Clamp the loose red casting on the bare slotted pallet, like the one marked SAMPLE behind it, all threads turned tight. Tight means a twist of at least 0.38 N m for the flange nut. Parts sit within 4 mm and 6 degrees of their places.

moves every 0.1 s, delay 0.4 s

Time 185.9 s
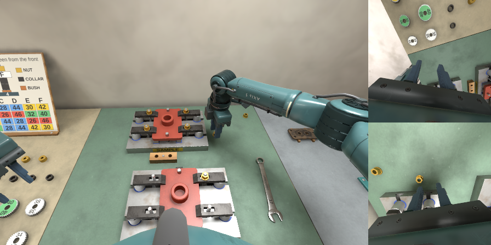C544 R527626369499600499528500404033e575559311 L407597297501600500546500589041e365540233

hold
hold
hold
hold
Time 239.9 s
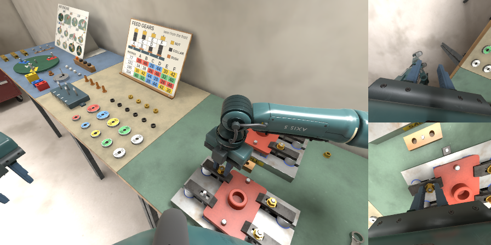C544 R526616322499600500579501439025e598557301 L407597297501600500546500589041e365540234

R500500500500449500500
R500500500500467500500
hold
R500500500500498500500
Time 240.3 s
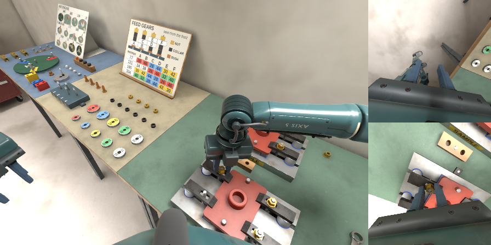C544 R526616322499600500599501515025e598554302 L407597297501600500546500589041e365540234

hold
hold
R500500500500514500482
R500500500500529500500
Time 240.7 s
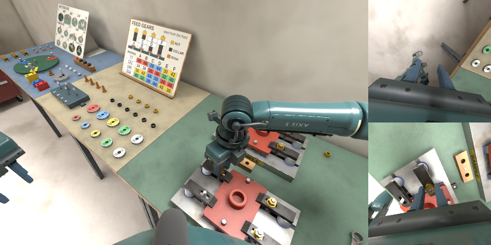C544 R525616322499600500580500560025e598552303 L407597297501600500546500589041e365540234

R500500500500543500500
R500500500500551500500
R500500500500556500500
R500500500500557501500
R500500500500557501500
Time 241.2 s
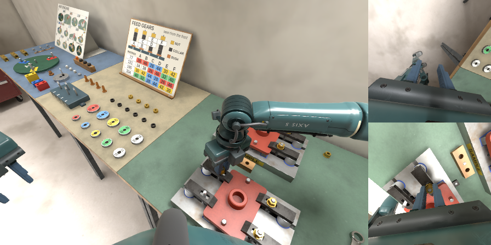C544 R526616322499600500590501543017e598553302 L407597297501600500546500589041e365540234

R500500500500557500500
R499500500500557500500e500504499
R499500500501557500500
R500500500501557501500
